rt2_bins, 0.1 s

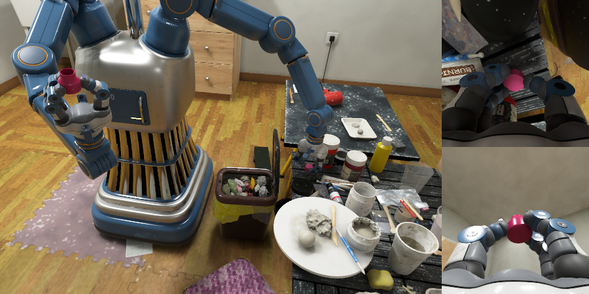R 528 121 537, 19 13 97, 58 -82 0, 19, tips 0 -20 113, 18 19 115, -20 24 117. L 41 658 42, 0 1 -100, -34 -94 -1, 18, tips 0 23 114, 17 -16 116, -18 -20 116. Camera 984 480 777, -80 -14 -59, -18 98 1

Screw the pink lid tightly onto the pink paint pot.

0 128 128 128 128 128 128 245 128 128 128 128 128 128 128 128 128 128 128 134 128 128 128 248 128 128 128 128 128 128 129 128 128
